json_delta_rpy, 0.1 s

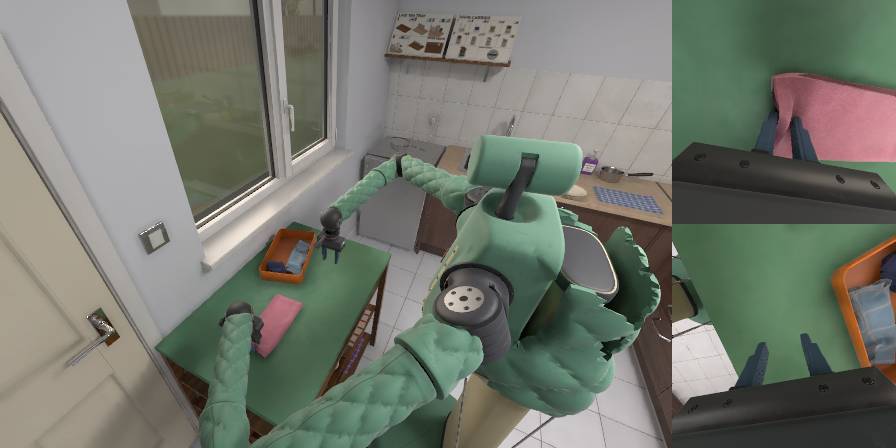R 595 -144 952, 0 0 -100, 100 1 0, 46. L 702 266 815, 0 -15 -99, -2 -99 15, 20. Base. Camera 178 721 1824, 34 -74 -58, -90 -43 2

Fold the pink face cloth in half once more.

{"left": {"position": {"x": 0.3, "y": -1.6, "z": -0.1}, "rotation": {"roll": 0.1, "pitch": 0.1, "yaw": 0.0}, "grip": 0.10}}
